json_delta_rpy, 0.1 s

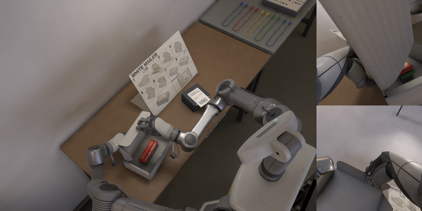R 607 -15 245, 86 23 -46, 47 1 88, 1, tips 17 41 133, 27 58 135, 6 59 135, -11 46 61. L 666 25 54, -19 -34 -92, -10 94 -33, 48, tips 13 -19 134, 25 -83 135, 7 -84 135, -11 -44 71. Base. Camera 96 428 1376, 37 -43 -82, -81 -58 -7

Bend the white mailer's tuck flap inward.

{"right": {"position": {"x": -4.9, "y": 0.5, "z": 6.5}, "rotation": {"roll": 0.3, "pitch": 3.9, "yaw": 0.0}, "grip": 0.04, "thumb": {"thumb_x": 0.0, "thumb_y": -2.9, "thumb_z": 0.6}, "index": {"index_x": 0.2, "index_y": 2.7, "index_z": 0.0}, "middle": {"middle_x": -0.2, "middle_y": 2.5, "middle_z": 0.1}}}
